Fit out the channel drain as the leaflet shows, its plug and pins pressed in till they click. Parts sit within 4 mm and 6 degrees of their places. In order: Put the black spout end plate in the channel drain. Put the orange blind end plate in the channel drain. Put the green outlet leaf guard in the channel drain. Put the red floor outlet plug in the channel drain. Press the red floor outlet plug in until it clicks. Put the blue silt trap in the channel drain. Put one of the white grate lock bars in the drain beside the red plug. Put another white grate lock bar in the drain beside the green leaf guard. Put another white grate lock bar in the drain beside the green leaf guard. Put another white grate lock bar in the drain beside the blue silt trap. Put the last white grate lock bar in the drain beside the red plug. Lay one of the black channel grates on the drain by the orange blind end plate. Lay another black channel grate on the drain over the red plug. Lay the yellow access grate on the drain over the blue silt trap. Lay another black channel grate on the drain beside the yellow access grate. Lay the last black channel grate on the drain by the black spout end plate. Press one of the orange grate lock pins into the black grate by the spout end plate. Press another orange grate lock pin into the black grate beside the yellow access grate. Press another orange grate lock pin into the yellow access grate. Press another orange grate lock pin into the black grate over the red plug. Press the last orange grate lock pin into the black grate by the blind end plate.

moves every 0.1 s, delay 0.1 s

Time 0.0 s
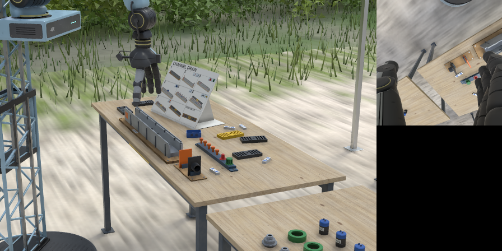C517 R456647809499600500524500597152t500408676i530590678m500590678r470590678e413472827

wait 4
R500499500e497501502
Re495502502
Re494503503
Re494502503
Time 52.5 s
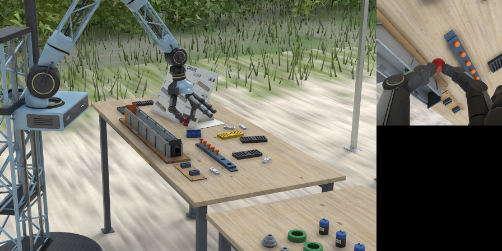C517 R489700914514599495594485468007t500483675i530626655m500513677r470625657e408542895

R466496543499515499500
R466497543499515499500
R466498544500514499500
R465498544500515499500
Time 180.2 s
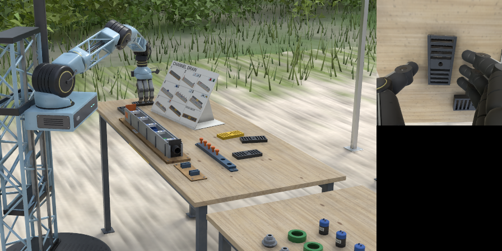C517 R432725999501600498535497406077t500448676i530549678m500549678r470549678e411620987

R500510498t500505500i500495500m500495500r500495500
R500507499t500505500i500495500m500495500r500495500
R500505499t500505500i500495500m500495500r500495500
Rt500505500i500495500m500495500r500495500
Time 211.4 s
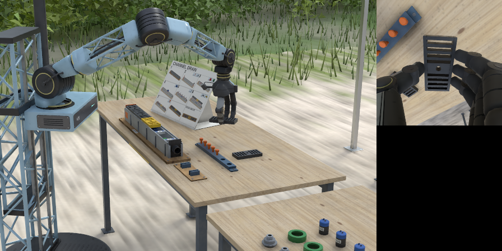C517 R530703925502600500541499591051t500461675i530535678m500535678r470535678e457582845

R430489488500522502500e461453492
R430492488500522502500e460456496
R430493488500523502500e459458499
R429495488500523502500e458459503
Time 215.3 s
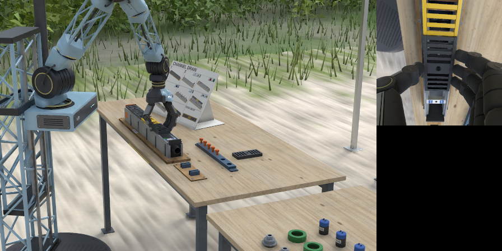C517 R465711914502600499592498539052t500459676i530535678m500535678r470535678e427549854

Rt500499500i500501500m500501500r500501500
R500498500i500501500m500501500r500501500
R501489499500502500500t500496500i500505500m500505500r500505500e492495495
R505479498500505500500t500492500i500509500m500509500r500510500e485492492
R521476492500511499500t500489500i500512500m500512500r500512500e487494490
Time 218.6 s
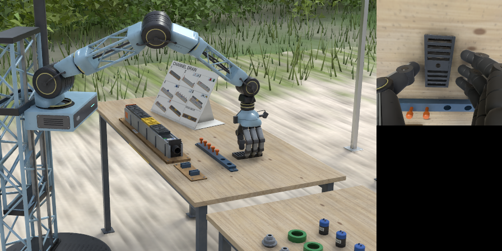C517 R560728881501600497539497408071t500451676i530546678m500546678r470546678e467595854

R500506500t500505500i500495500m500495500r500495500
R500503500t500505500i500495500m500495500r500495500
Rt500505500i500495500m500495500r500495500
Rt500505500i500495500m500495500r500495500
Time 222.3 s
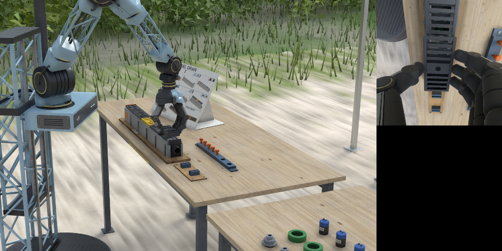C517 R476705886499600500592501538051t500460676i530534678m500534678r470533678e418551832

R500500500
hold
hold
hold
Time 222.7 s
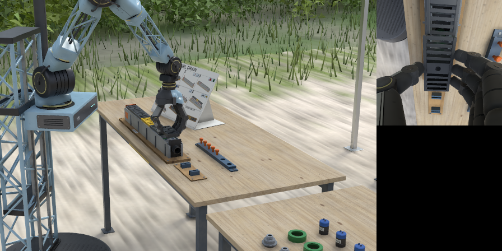C517 R476705886499600501592501539051t500460676i530534678m500534678r470533678e418551832

R501502500499500500500
R502504500499500501500
R502506500499500501500
R501506499499500501500
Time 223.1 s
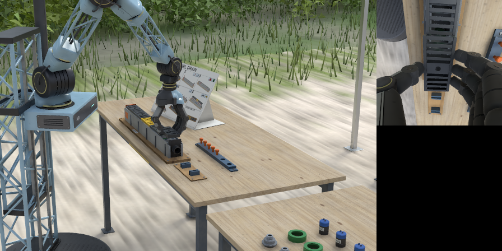C517 R477706886498600500592502539051t500460676i530534678m500534678r470533678e420552832

R500505500
R500505500
R500505500
R500505500
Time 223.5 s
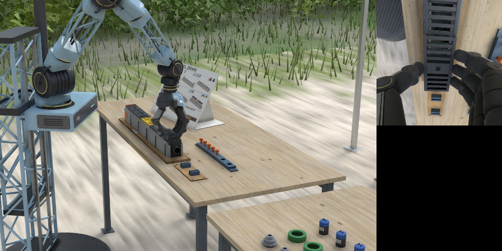C517 R477708886498600499592502539051t500460676i530534678m500534678r470533678e422553832

R500504500
R500504500
R500503500
R501501501
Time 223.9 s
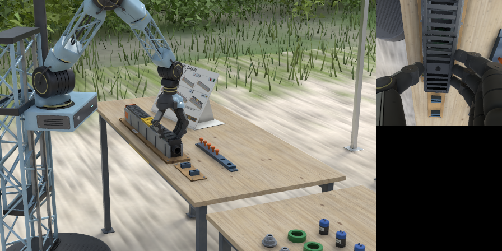C517 R477710886498600499592502539051t500460676i530534678m500534678r470533678e423554833

R502500501
R501500501501500498500
R499501500501500497500
R498501500502500497500
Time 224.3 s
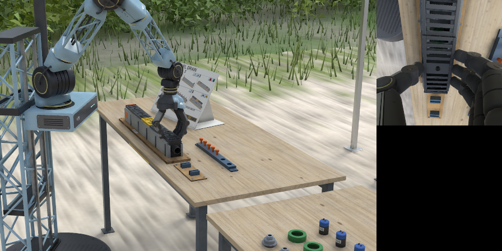C517 R477710886500600500592500539051t500460676i530534678m500534678r470533678e422553833

R498501500501500497500
hold
hold
hold
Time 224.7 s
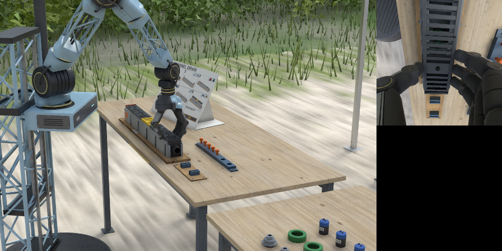C517 R477711886503600501592497539051t500460676i530534678m500534678r470533678e421552834

hold
R500500500t500513498i500494499r500493499
Rt500505499i500497499m500497499r500497499
Rt500499500i500501500m500501500r500501500
hold
Ri500501500m500501500r500501500
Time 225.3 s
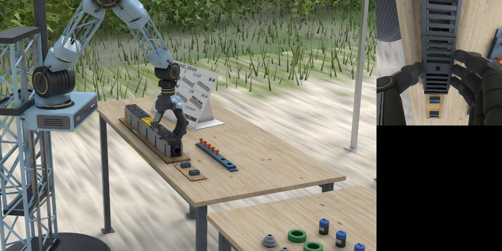C517 R477711886502600501592497539053t500458676i530535678m500535678r470534678e421552834

R500498500t500499500i500501500m500501500r500501500
R500490500t500498500i500502500m500503500r500502500
R500482500t500494500i500507500m500507500r500507500
R500485500t500492500i500510500m500510500r500511500
Rt500494500
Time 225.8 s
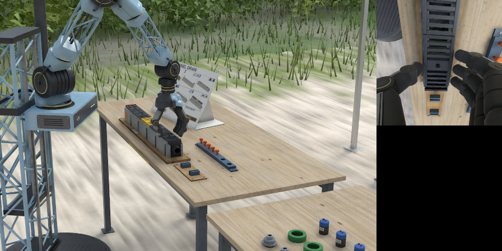C517 R477706886503600501592497539061t500455676i530539678m500539678r470539678e417550834

Rt500498500
R500500500
Rt500501500
Rt500499501i500505501m500503501r500505501
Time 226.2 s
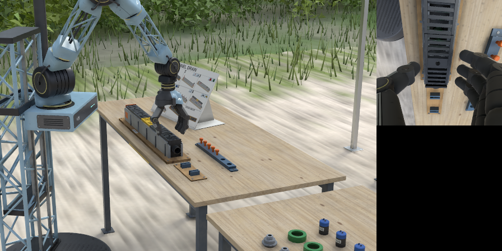C517 R477706886502600501592497539071t500451676i530546678m500545678r470546678e417550834

Rt500488504i500521502m500514503r500518501
Rt500471504i500545499m500529503r500553494
Rt500462500i500568482m500538500r500562486
Rt500471498i500550482m500531497r500550484
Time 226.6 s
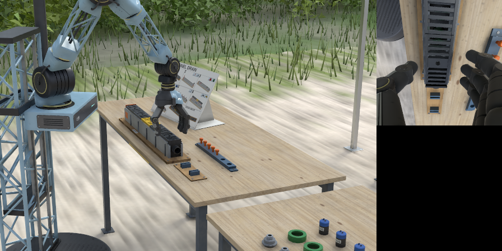C517 R477706886502600501592497539095t500440679i530567681m500559681r470566680e417550834

Ri500533481r500526486
Rt500490497i500514489m500507498r500513491
Ri500509493r500511492
hold
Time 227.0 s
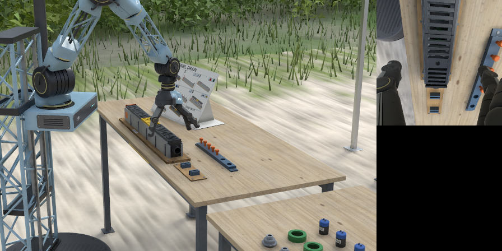C517 R477706886502600501592497539152t500412678i530622660m500589678r470617663e417550834

R500499500t500501499m500497500
R501497500t500506500m500493500
R503495500t500509500m500490500e499502494
R506495500t500510499m500490499e500503494
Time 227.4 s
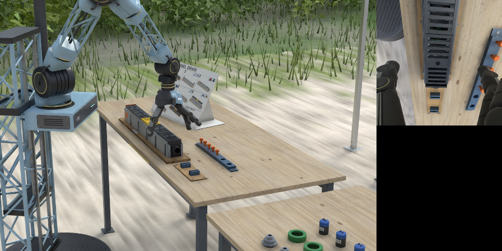C517 R477705886502600501592497539152t500411676i530624657m500587679r470624657e417550834

R508496499t500509499m500490499e502503496
R510497500t500508499m500490499e503503498
R511498500t500507500m500489500e505504498
R512499499t500507500m500489500e506505497
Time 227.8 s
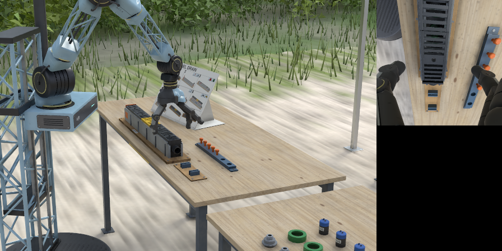C517 R480703886502600501592497539125t500423676i530625657m500572678r470624657e418551832

R514499499t500507500m500489501e507505497
R515499499t500507500m500489501e508506497
R517499498500500500500t500508500m500488500e508507497
R517500498t500508500m500489500
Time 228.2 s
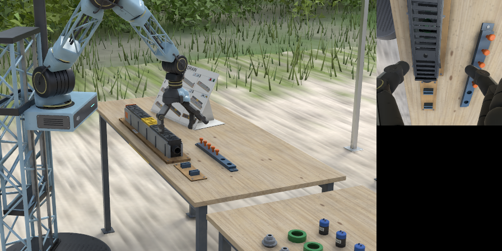C517 R486703886502600501592498539104t500431676i530625657m500559678r470624657e421554830

R518501497t500509500m500489499
R519501497500500500500t500509500m500489494
R519501497t500509499m500489488
R518502497t500509500m500489485
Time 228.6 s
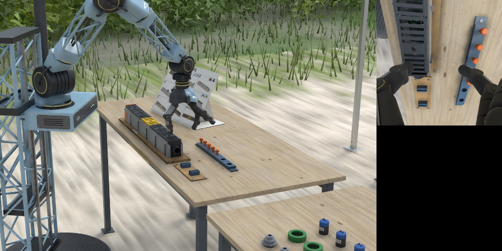C517 R493703885502600501592498539080t500440676i530625657m500544675r470624657e425557829

R518502496t500509500m500490488
R518502496500500500500t500510497m500490493
R518502496t500511491m500491497
R518503495t500512487
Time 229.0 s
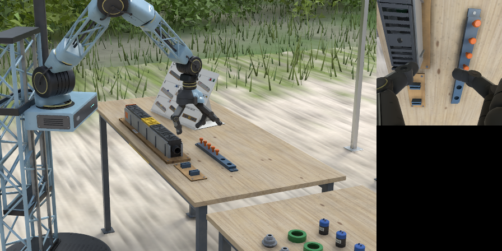C517 R500704884501600501592498539060t500449676i530625657m500532661r470624657e428560828

R518503495t500511485e510511496
R517503495t500510489e510512495
R518503495499500500500t500508494
R517504495t500507498
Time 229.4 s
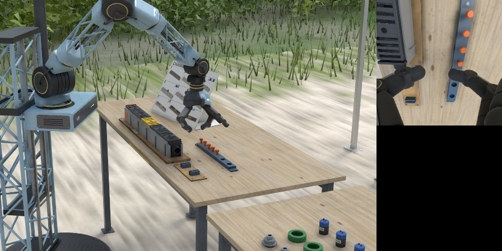C517 R508705881501600501592499539037t500466659i530625657m500526660r470624657e433566826

R517504495t500503501
R517504493t500500502i500498501m500489495r500497502
R516505493t500503501i500500499m500499500r500501500
R517506493t500503500i500501499
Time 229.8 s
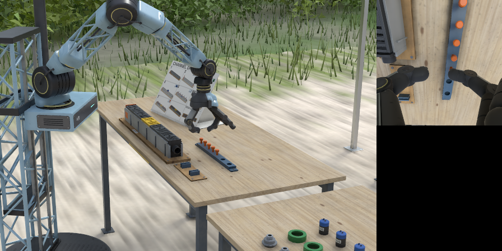C517 R514707879501600501592499539031t500469658i530624658m500524659r470624658e436569826

R516506494500500500500
R516507494m500503501e510514495
R515508494
R514509493500501500500
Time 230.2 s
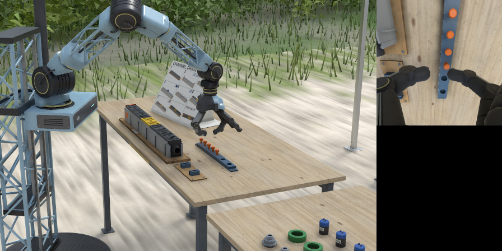C517 R521710877500600501592500539030t500472658i530625656m500525660r470625656e441575824

R512510494
R510511495
R508512496
R506512497
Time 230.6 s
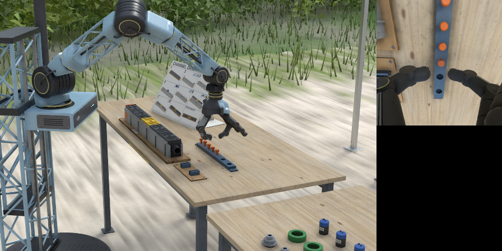C517 R526714874500600501592500538030t500472658i530625657m500525660r470625656e445579824

R504511499
R503510499
R501509500
R500508500
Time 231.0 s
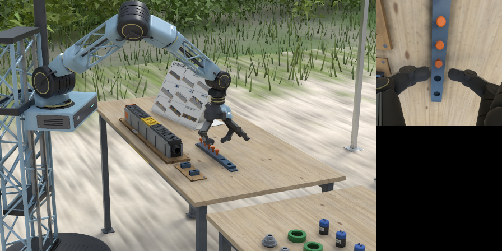C517 R528719874500600501592500538030t500472658i530625657m500525660r470625656e447582824

R500507500
R500505499
R500503499
hold
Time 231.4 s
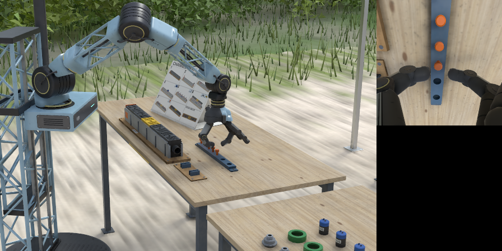C517 R528721874500600501592500538030t500472658i530625657m500525660r470625656e448583824

hold
hold
R500504501499500501500t500504500m500497500
R499508501t500505500m500495500e504507499
R500510501t500505500m500495500e504507498
